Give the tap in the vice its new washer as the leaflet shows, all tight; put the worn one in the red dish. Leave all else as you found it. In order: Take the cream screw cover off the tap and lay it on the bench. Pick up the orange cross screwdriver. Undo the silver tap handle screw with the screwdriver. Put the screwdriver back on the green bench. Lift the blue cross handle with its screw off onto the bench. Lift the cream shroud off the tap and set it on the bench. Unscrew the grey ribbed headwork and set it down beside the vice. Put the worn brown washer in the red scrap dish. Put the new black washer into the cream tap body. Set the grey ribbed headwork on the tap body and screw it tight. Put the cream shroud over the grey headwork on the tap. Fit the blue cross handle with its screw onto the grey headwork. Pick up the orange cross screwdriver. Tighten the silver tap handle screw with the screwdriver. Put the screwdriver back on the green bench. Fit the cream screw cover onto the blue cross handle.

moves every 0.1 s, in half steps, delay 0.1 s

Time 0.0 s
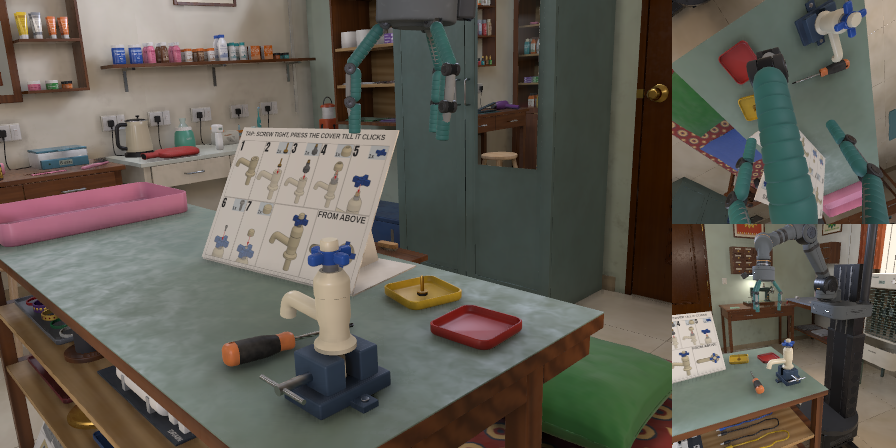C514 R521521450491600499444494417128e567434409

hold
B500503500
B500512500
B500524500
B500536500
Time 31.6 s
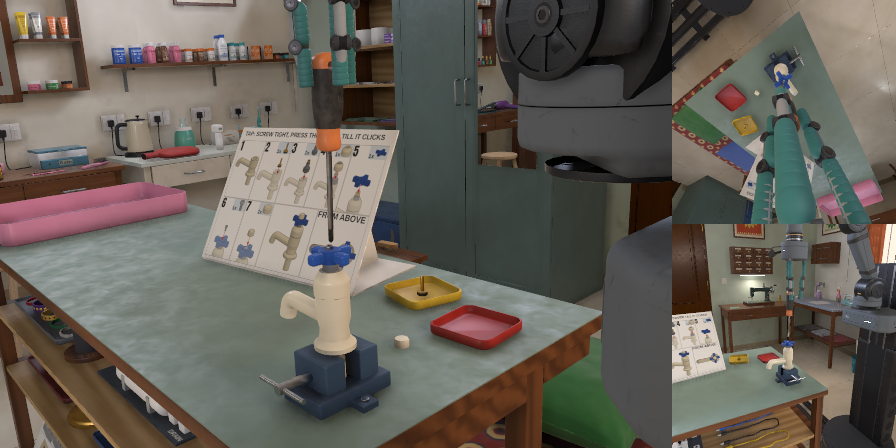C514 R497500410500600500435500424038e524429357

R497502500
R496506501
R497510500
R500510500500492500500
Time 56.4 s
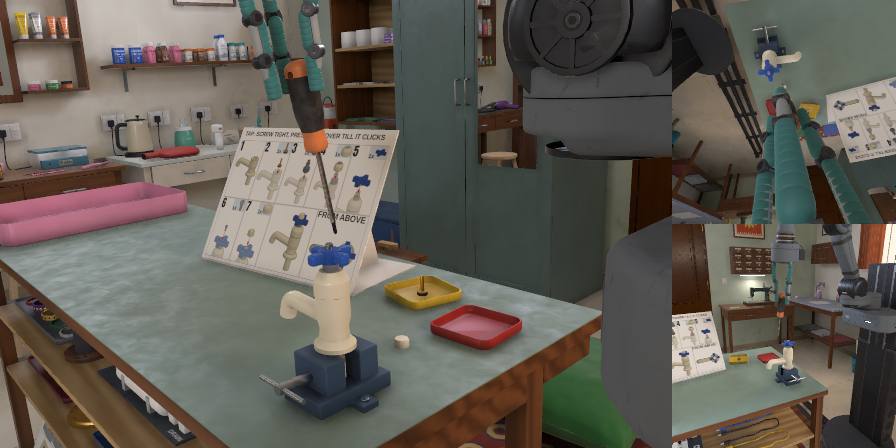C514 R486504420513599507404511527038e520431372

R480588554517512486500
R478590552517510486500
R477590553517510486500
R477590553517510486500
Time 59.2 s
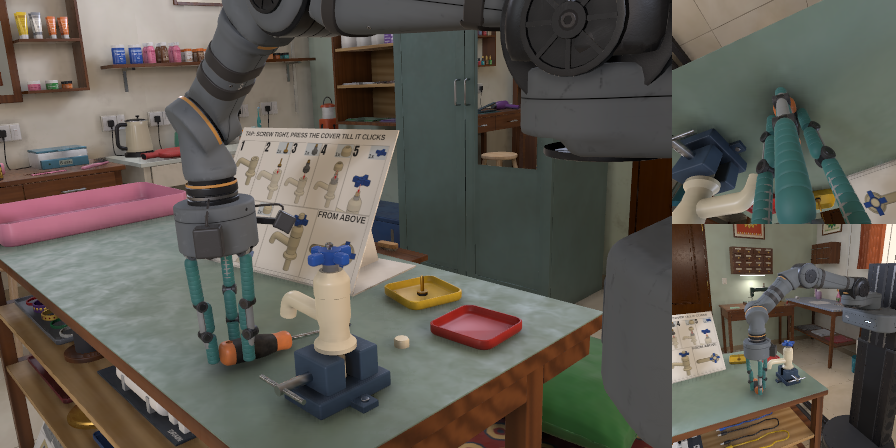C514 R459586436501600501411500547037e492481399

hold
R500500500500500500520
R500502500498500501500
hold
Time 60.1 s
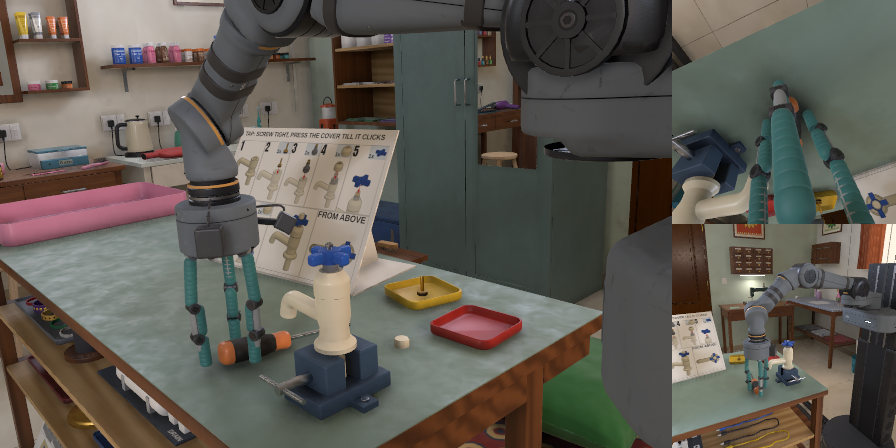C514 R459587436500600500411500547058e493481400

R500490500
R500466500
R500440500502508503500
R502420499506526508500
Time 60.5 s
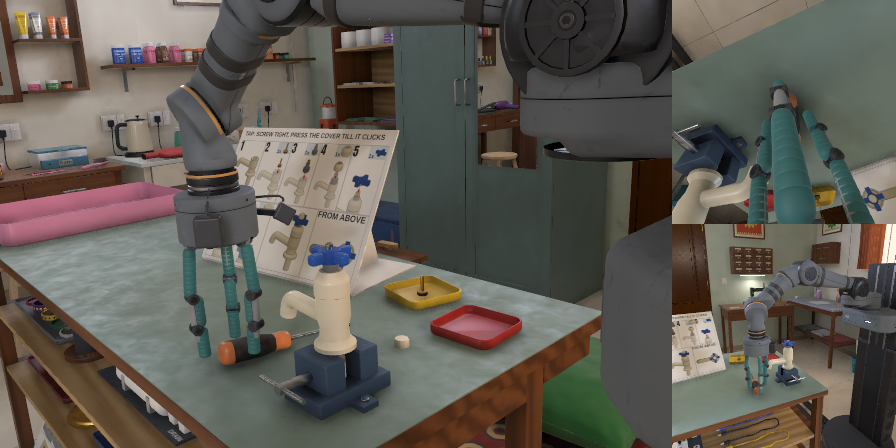C514 R459582436500600501412499547058e493479399

R505408497512540513500
R513402493518548522500
R526404484519550526500
R541410478513550525500
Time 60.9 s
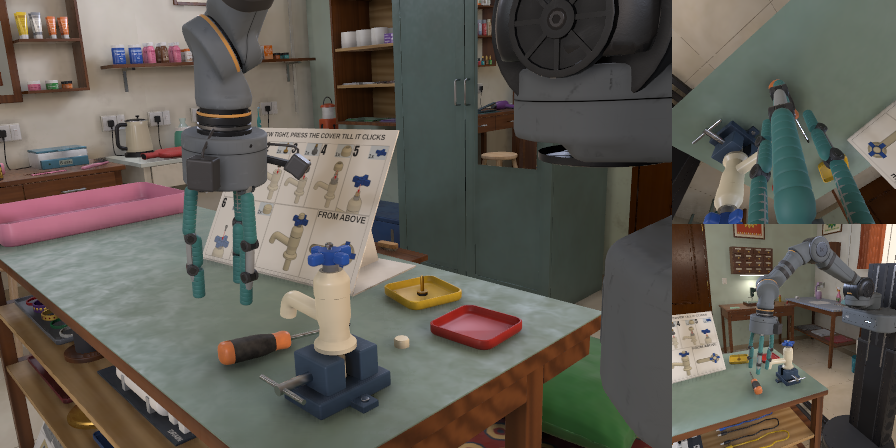C514 R461562436487598513432482571058e499458391

R552420473503550518500
R558426468491550504500
R565438463478550493500
R576458458470552485500
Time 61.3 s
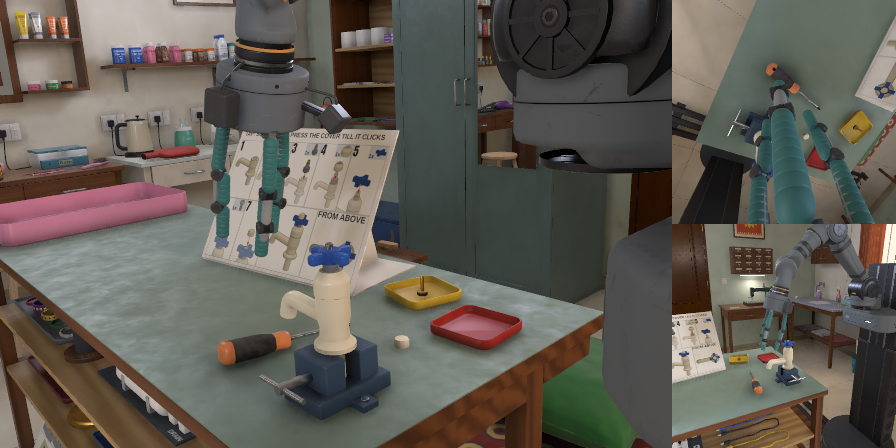C514 R472544429483597519465476590058e511440376

R583476455468550479500
R579490456472544481500e513498501
R568502461481538487500
R548512471490526493500
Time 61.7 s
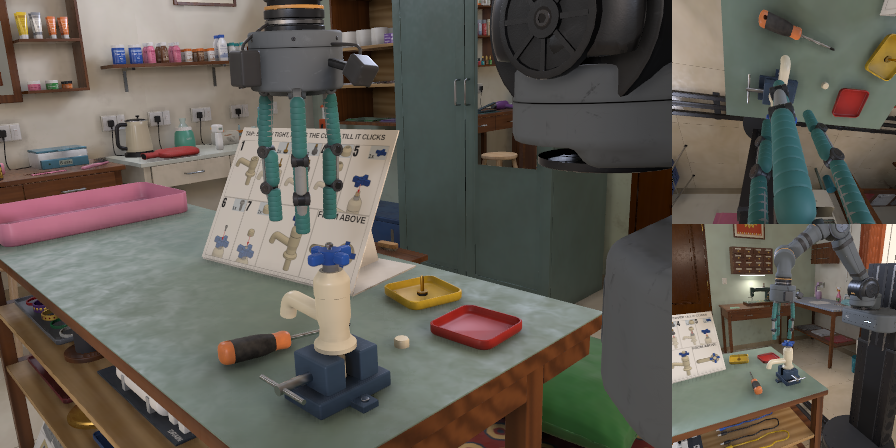C514 R488539420497600503498497600058e516436374

R530514483495516496500
R515510494
hold
hold
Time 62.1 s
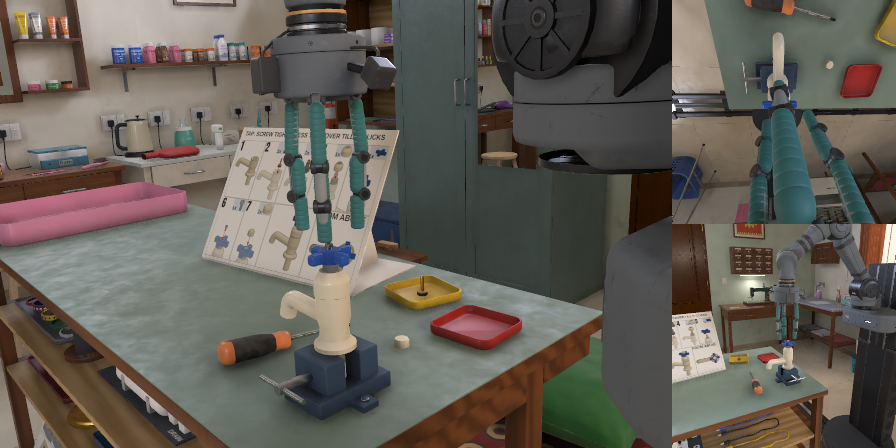C514 R494541417499600500508500600058e519435373

hold
R500516500
R500532500
R500536500
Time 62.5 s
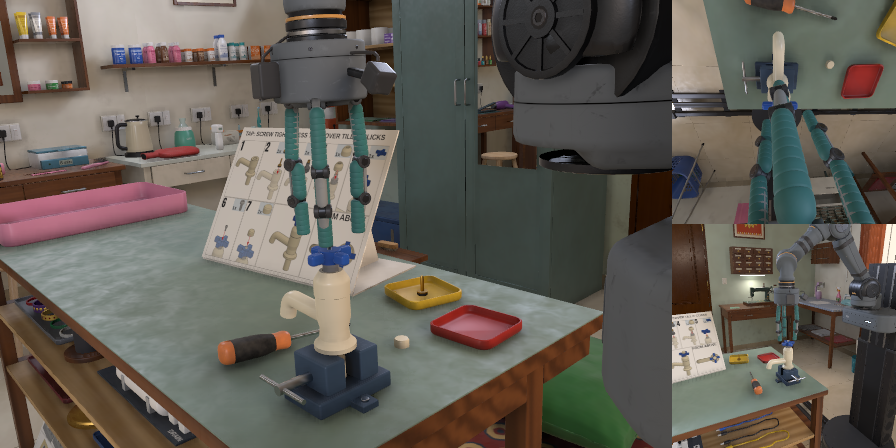C514 R494543417500600500508500600058e518436374

R500528500
R500514500
R502504499
R500500500502498499500
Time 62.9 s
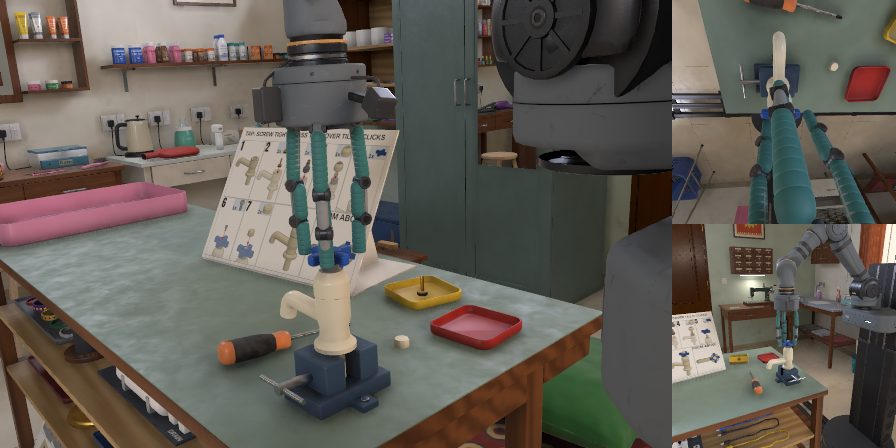C514 R494548417500600500508500600058e517438376

hold
R500500500500500500500
hold
R501500502500500500480
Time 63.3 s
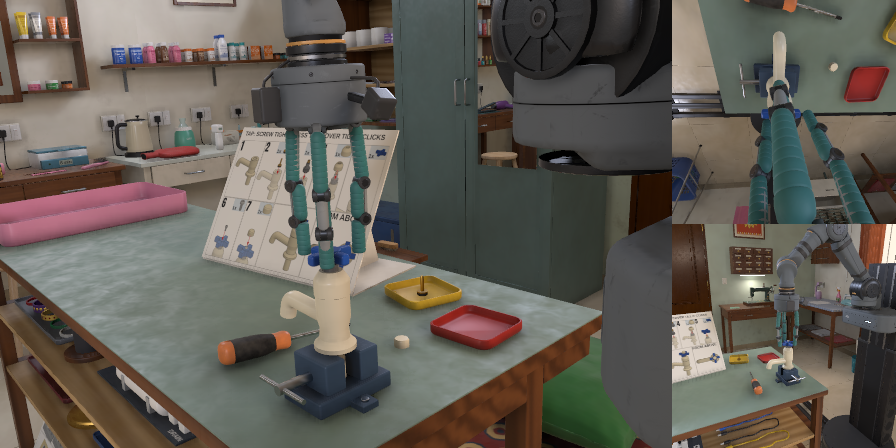C514 R494548417500600500508500600058e516438376

hold
hold
hold
hold
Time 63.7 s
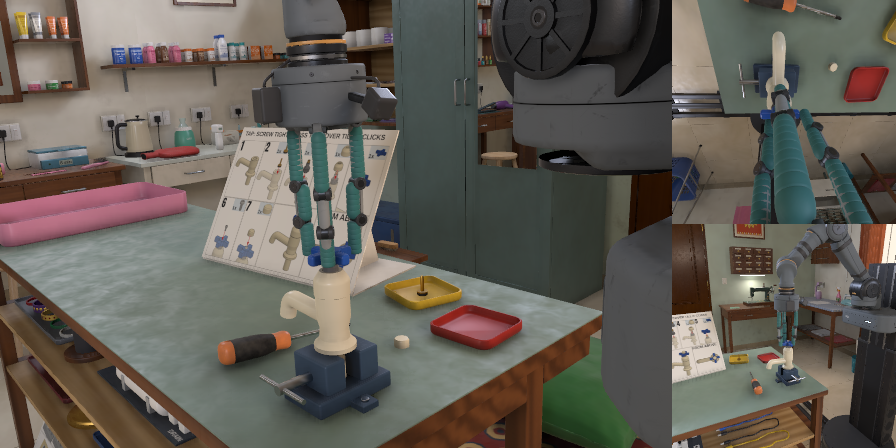C514 R494548417500600500507500600046e516438376

hold
hold
R500500500500500500490
hold
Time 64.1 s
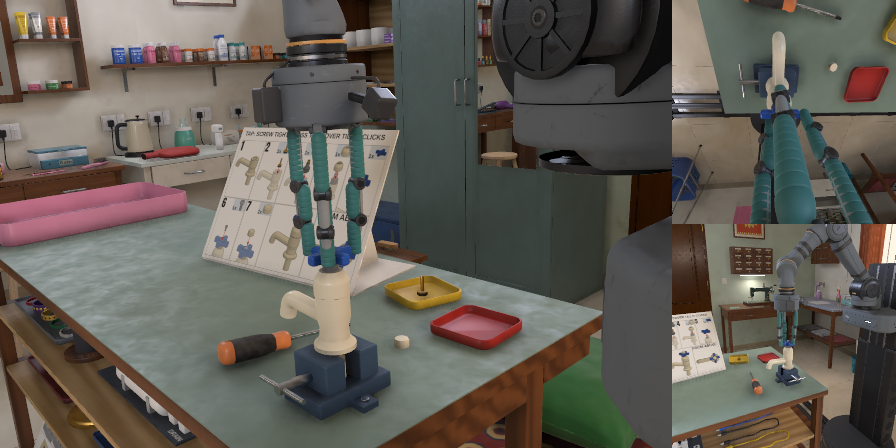C514 R494548417500600500507500600045e516438376

R500498500
R500494500
R500492500
R500492500
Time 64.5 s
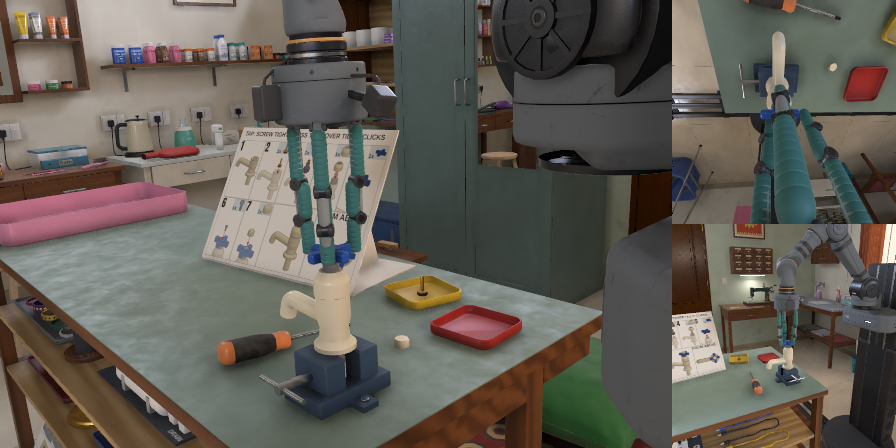C514 R494547417500600500507500600044e517438375

hold
R500498500
hold
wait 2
R500482500
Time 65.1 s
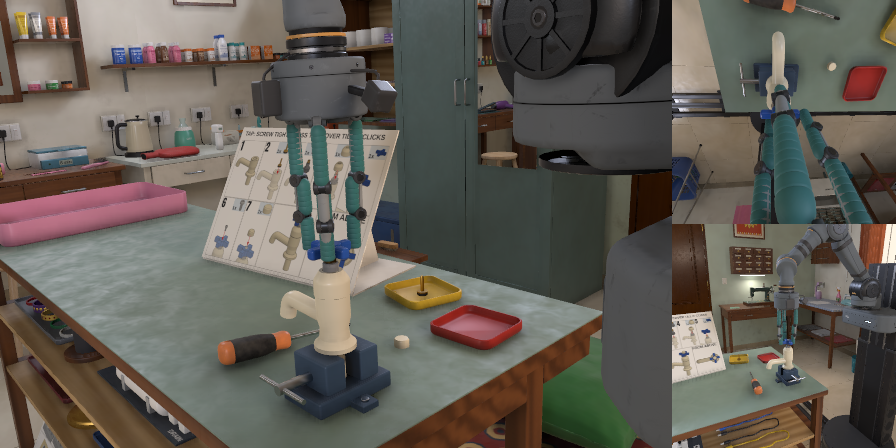C514 R494546417500600500507500600044e517438375

R505468504
R531476527
R559498551
R575518567
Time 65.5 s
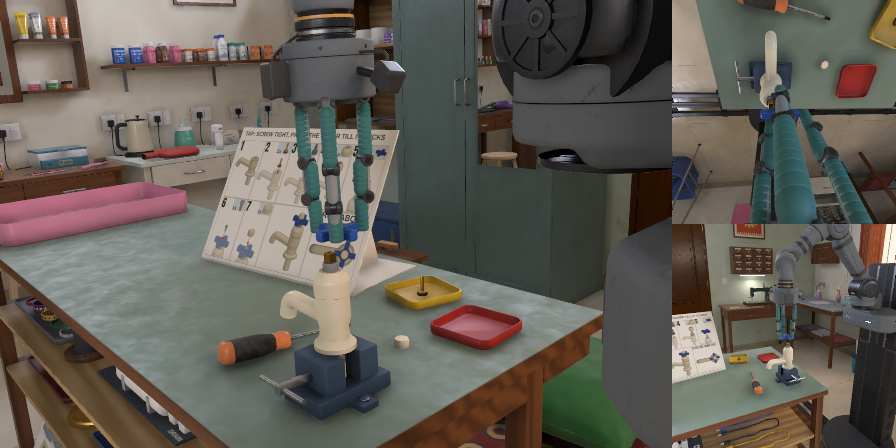C514 R498542420500600501507499600044e519436375

R579530569
R575540564
R571548562
R570550560
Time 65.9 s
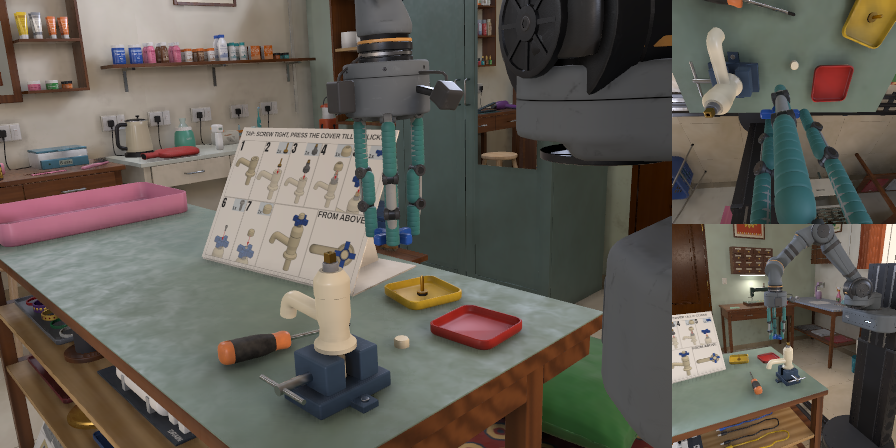C514 R515549435500600500507500600044e527439388

R571550562
R571550562
R571552562e539548561
R569552562
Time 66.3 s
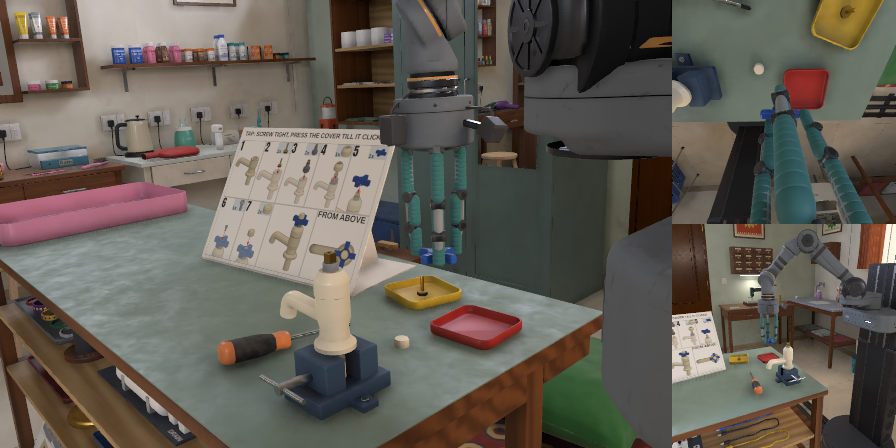C514 R531561448500600499507500600044e535447403

R570550560
R571550562
R573550564
R570550563
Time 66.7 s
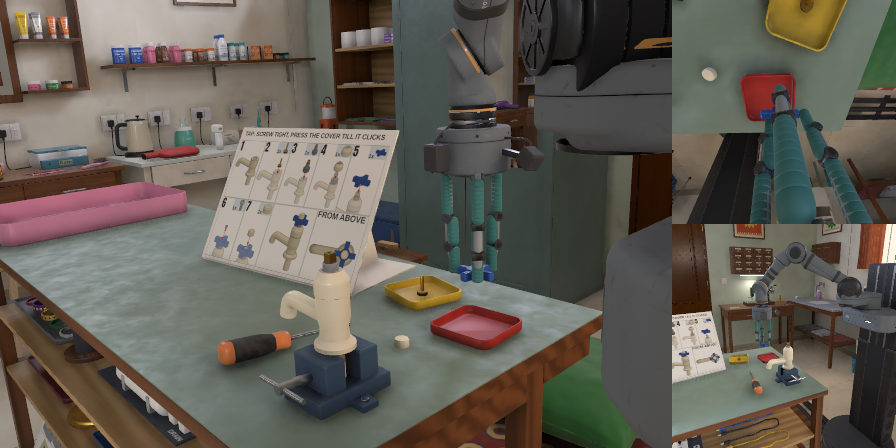C514 R546572462501600499508501600044e544458416

R567550560
R558548550
R545546539
R525542524
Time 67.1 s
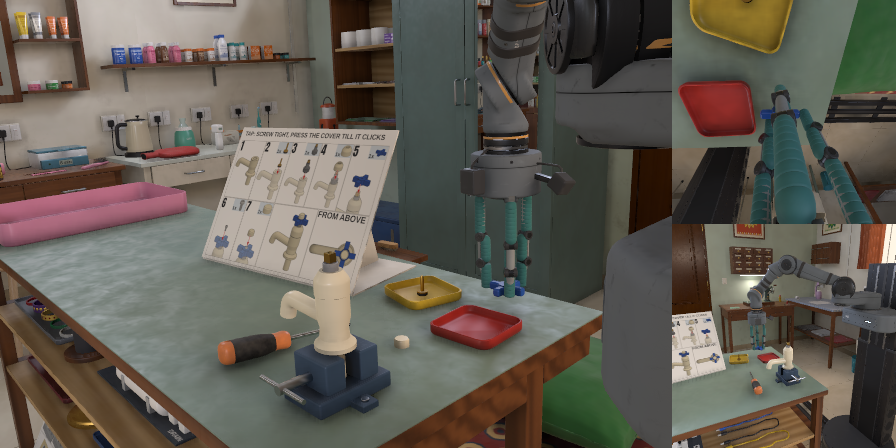C514 R560583473500600499508501600044e555470427

R508534511
R500520503
hold
hold
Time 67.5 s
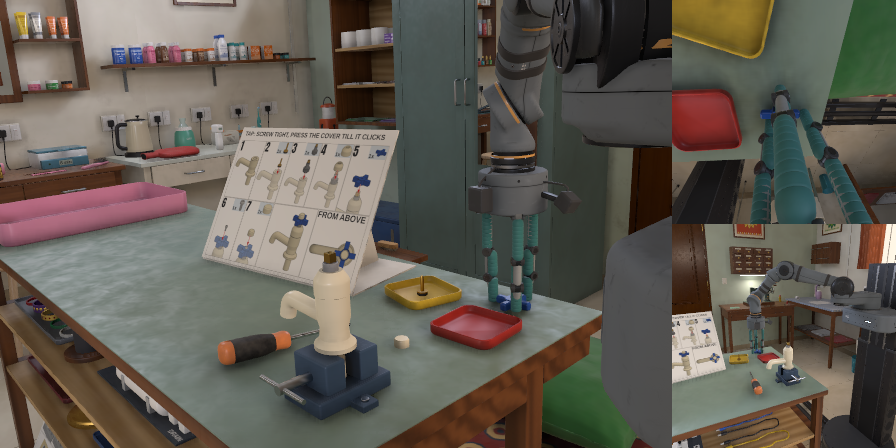C514 R562589476501600500507499600044e558477431

R500502500498500501512
hold
hold
hold
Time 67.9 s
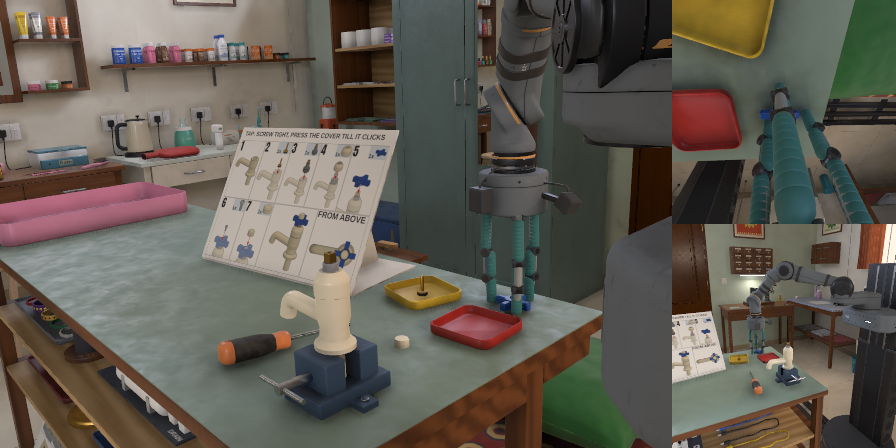C514 R562589476500600500507500600054e558477431

hold
hold
R500488500
R500468500
R486452488501512502500
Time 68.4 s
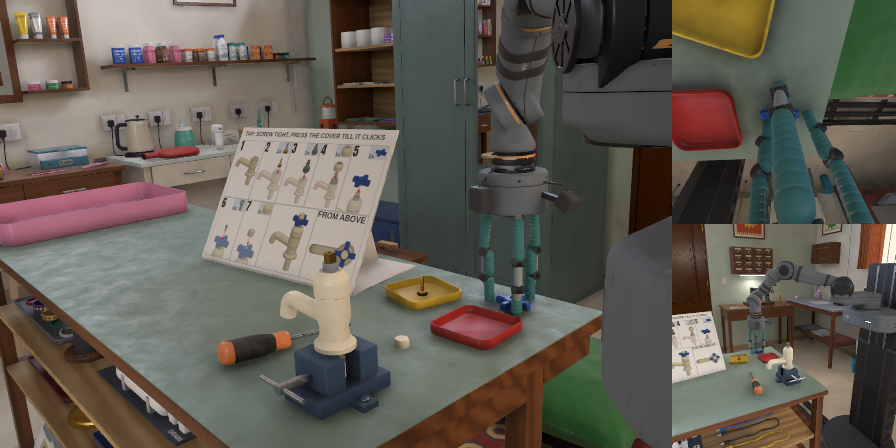C514 R562588476500600500507500600057e558476431

R461446466505532507500
R438444448505548514500
R429444438505554524500
R426446437504556529500e482440427
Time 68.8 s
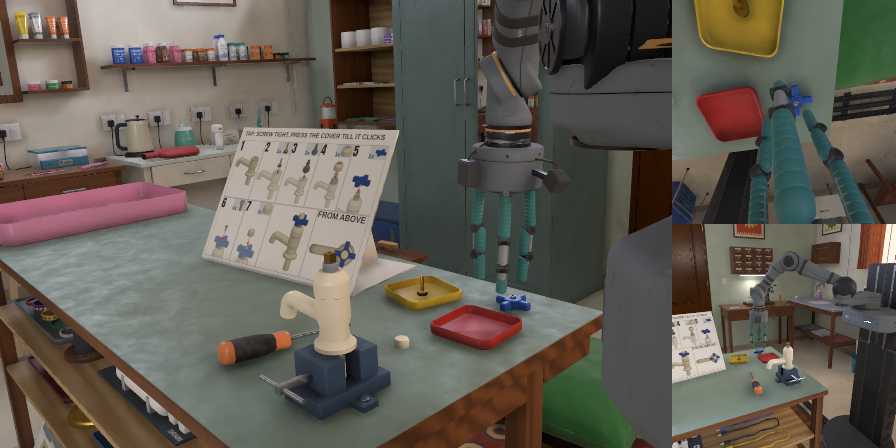C514 R555577470495600504528498596057e554464423

R427446439500554534500
R425446436494552536500
R426446437487552534500
R426446437480552527500
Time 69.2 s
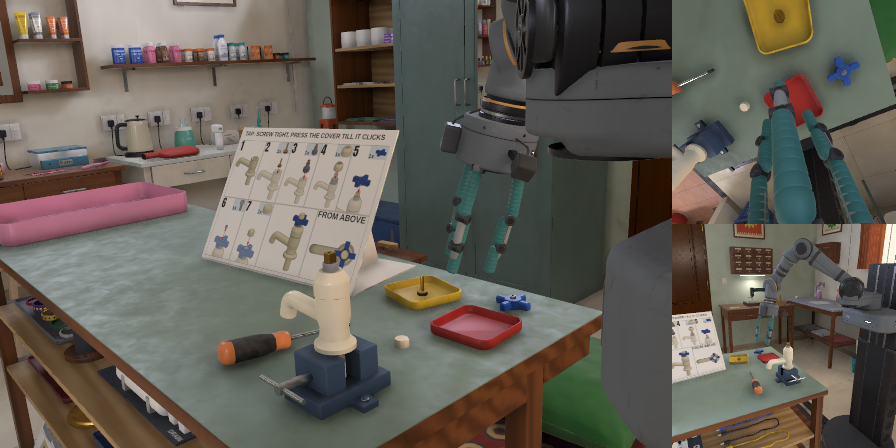C514 R539565456474596511564508577057e551452407

R427448436473552517500
R429452435469550505500
R431454434468550493500
R432454436470550482500
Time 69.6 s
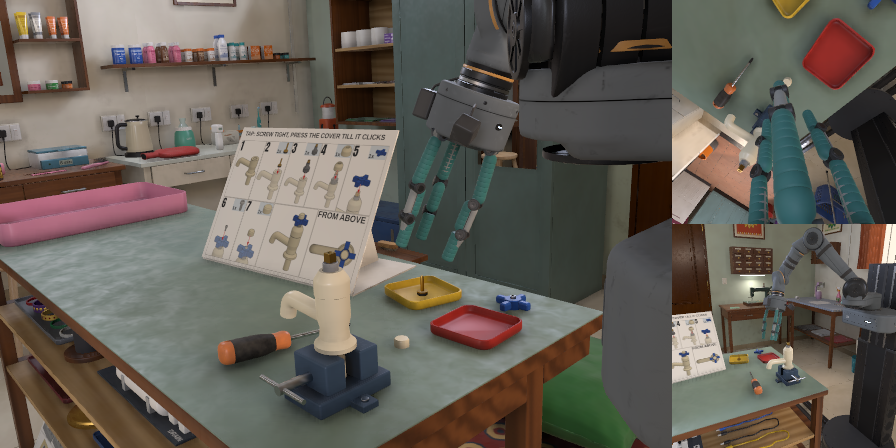C514 R523554442466594508586528543057e545442395

R433456437473550473500
R433464437480552468500
R432474436488554467500
R432488436493554470500
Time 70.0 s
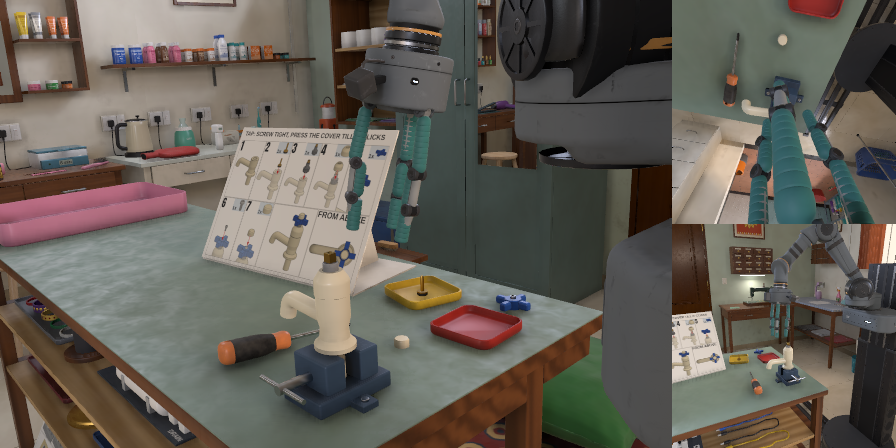C514 R509544428483599500599517502057e531436382

R435504440499548478500
R450520454501536487500
R473534475501518494500
R491536494500506500500
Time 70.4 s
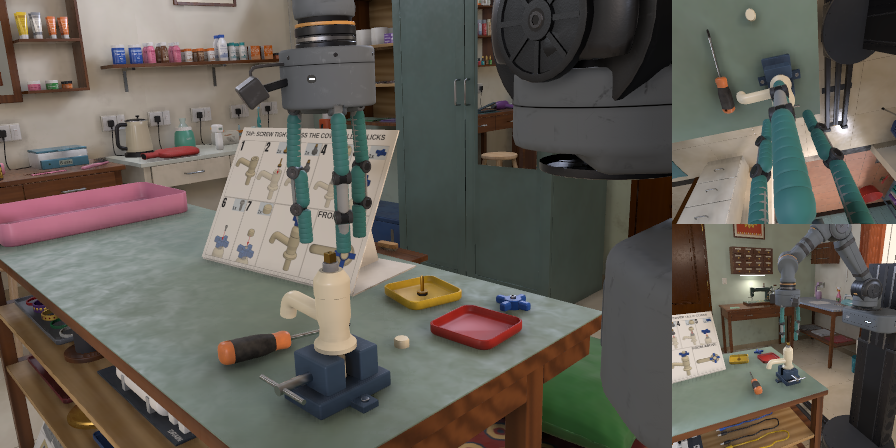C514 R495545415500600500595500468057e518437372

R498520501
hold
R502498499500500500500
hold
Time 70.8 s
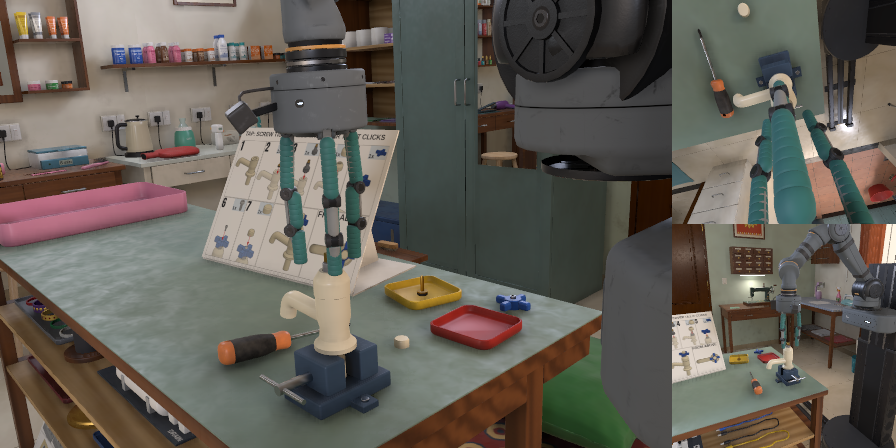C514 R494549414500600500594500465057e516439373

hold
hold
R498518501
R498536501
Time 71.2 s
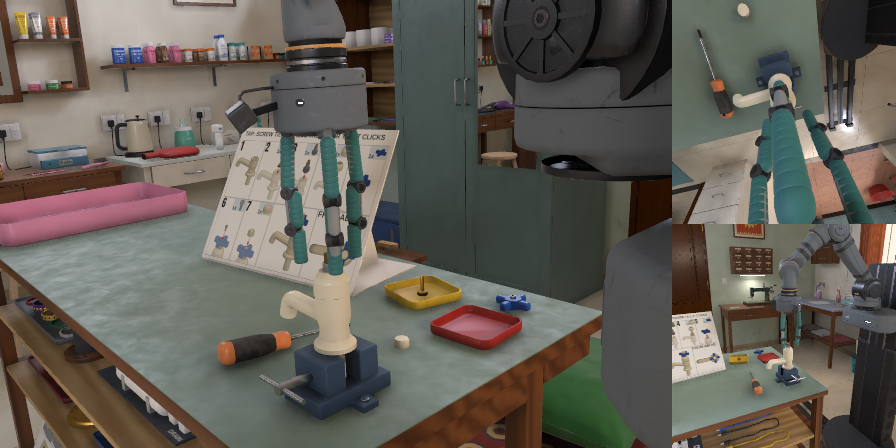C514 R494549414500600500594500465057e516439373

R498540501
R500532503
R500516500
R502504499
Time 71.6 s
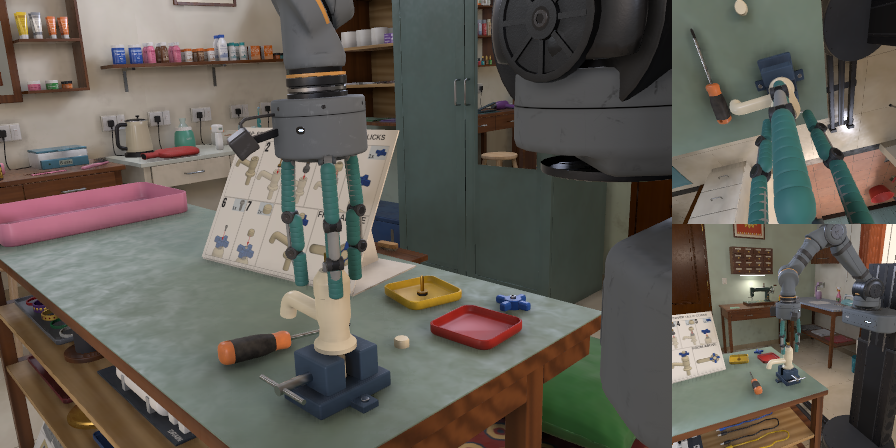C514 R494557415500600500594500465057e514442377

hold
R500500500
R500500500500500500478
hold
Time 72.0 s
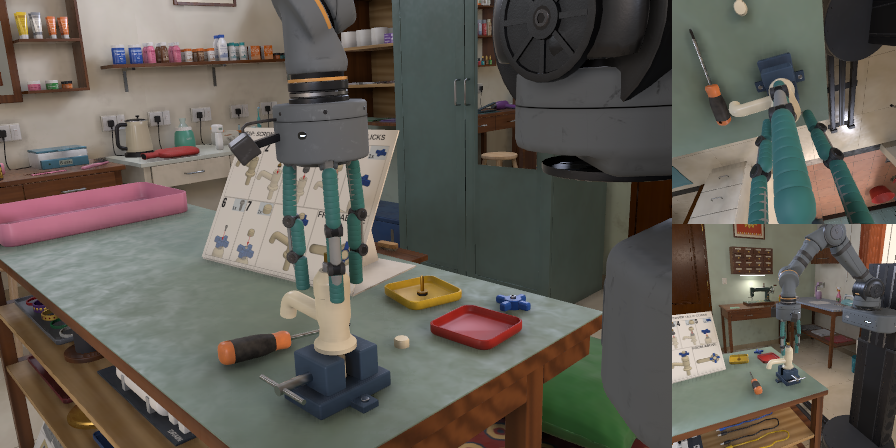C514 R494557415500600500594500465057e514443377

R500500500
hold
hold
hold
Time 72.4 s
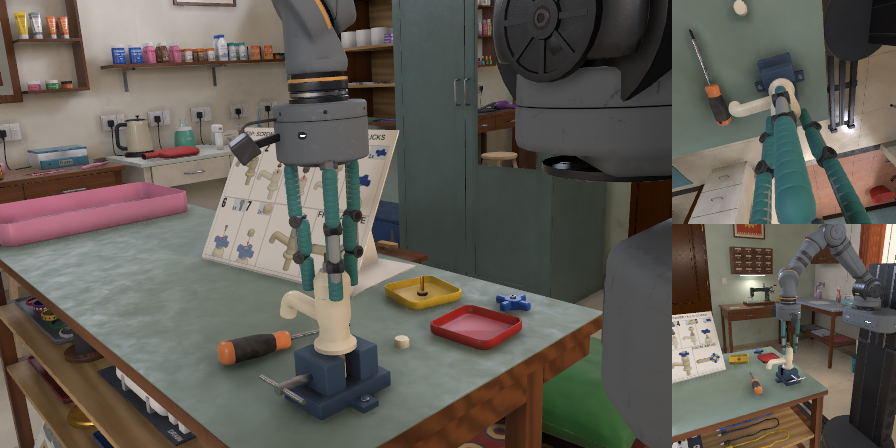C514 R494557415500600500594500465041e514443377

hold
R500500500500500500492
hold
R500492500
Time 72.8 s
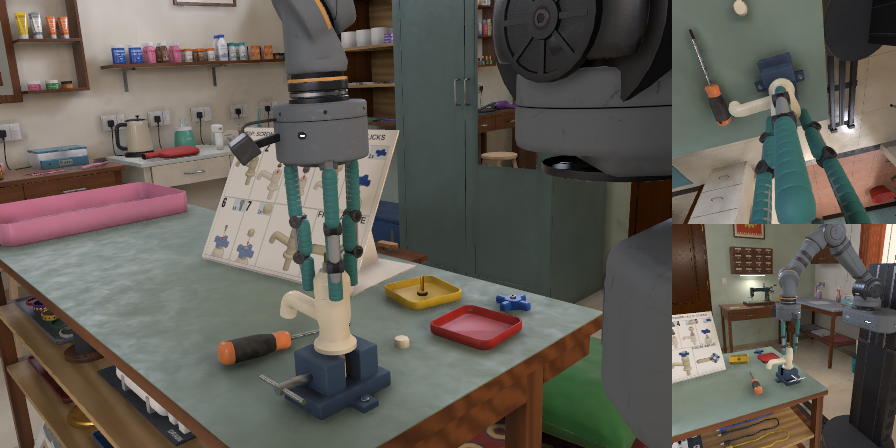C514 R494557415500600500594500465040e514443377

R500482500
R500470500
R500458500
R500446500
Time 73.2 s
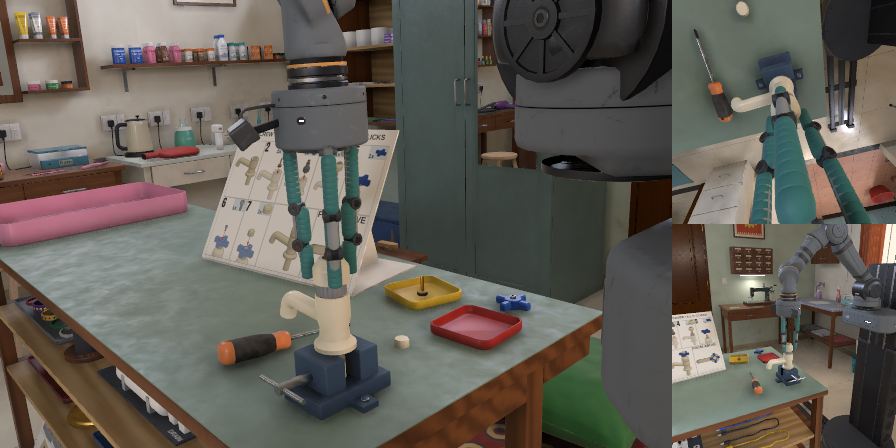C514 R494552415500600500594500465040e515441375

R507444503
R537460510
R570484519
R586512524
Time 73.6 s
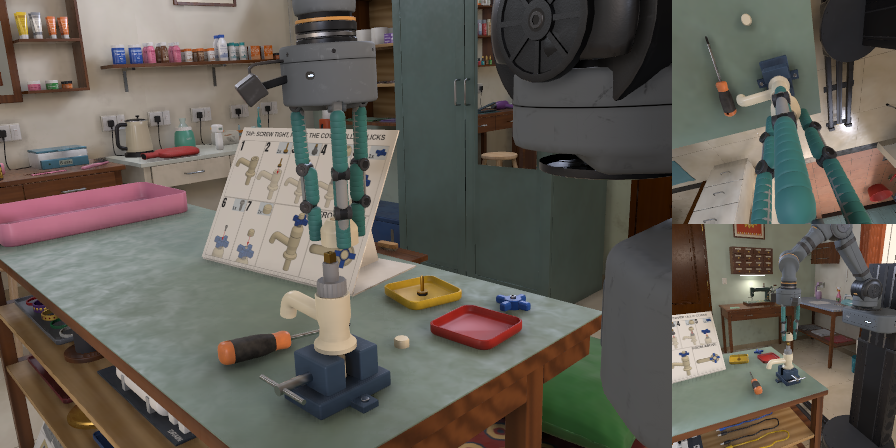C514 R499543416500600501594500465040e519436372

R582536525
R567562521
R555582515
R548592512e509546550
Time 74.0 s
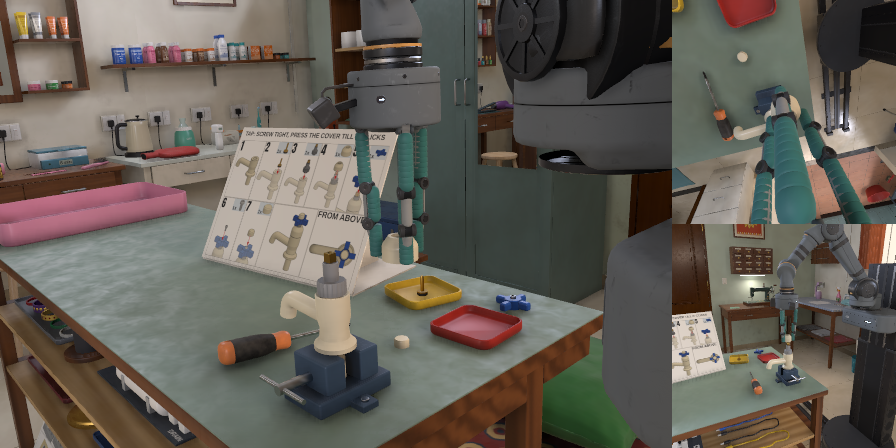C514 R516553421500600500594500465040e526437379

R546592513
R546590513
R544590513
R531582510
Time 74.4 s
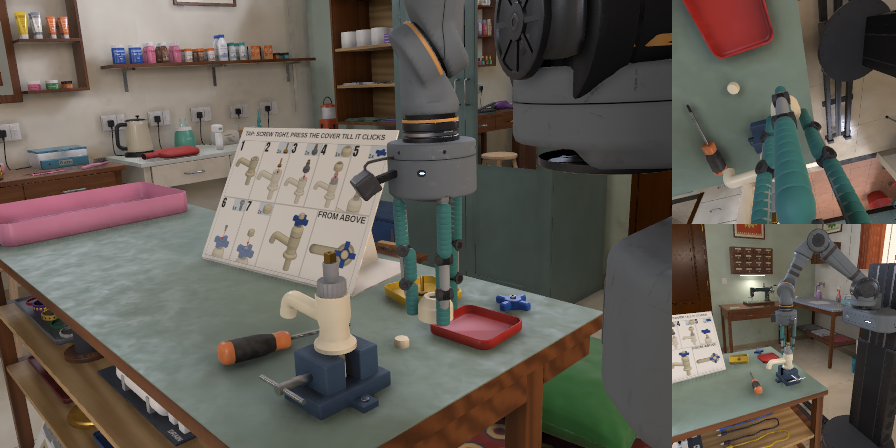C514 R526573424500600499594499465040e529447391

R518572504501500502500
R506554501
R503540500
R500520500
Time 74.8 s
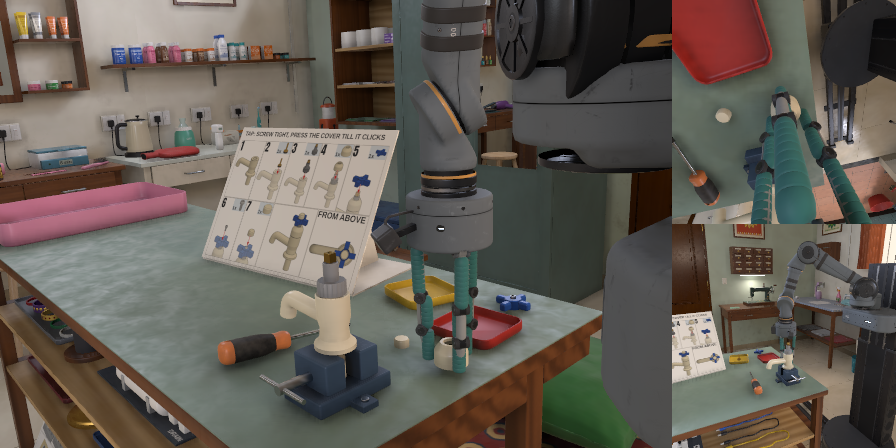C514 R530587425500600499594500465040e532458401

R500506500
hold
hold
R500500500500500500510
R500500500500500500504
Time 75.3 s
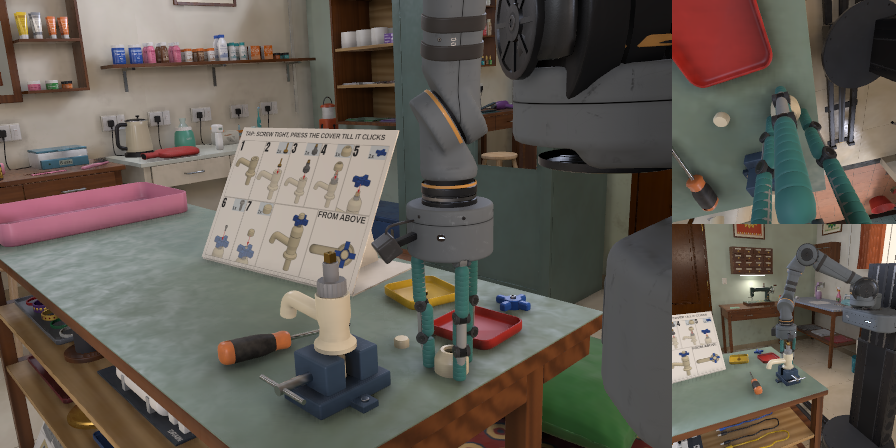C514 R530589425500600500594500465040e532461402

R500496500
R500470500
R497440500502504499500
R485422496508532497500
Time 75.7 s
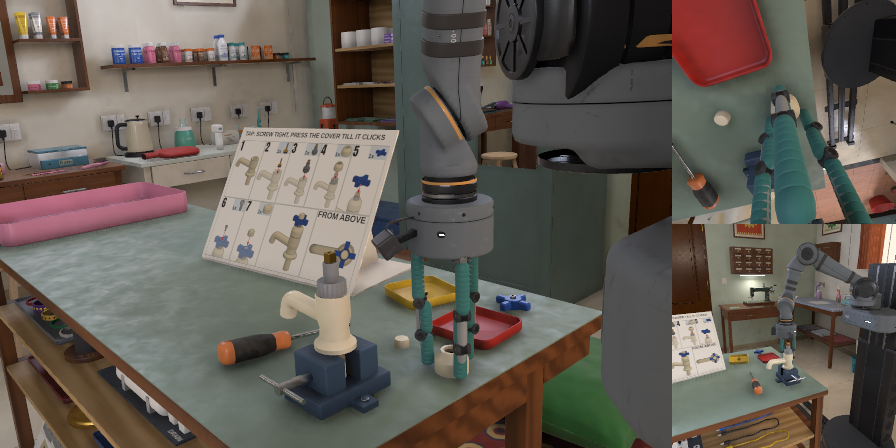C514 R530586425500600500594500465044e532458401

R473420493515562497500
R464420491525572497500
R463424492530572498500
R460420492530576503500
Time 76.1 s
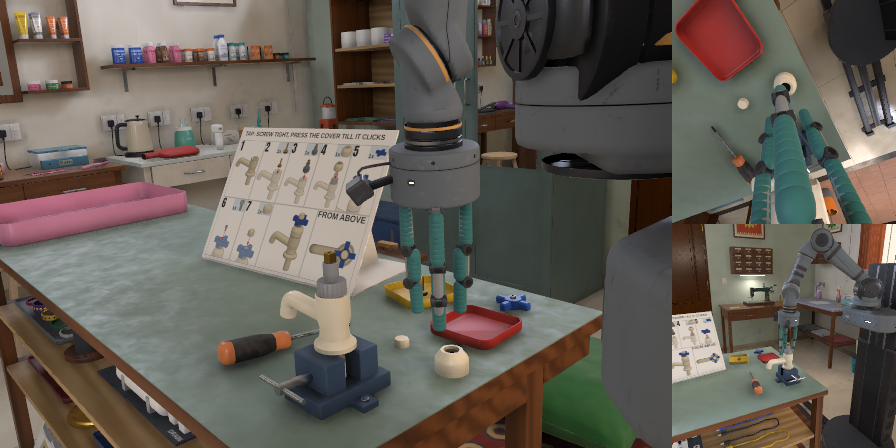C514 R525569424503599511575505434044e528446384

R457414491528580512500
R454414491517584517500
R450422484499586523500
R434442480484588526500
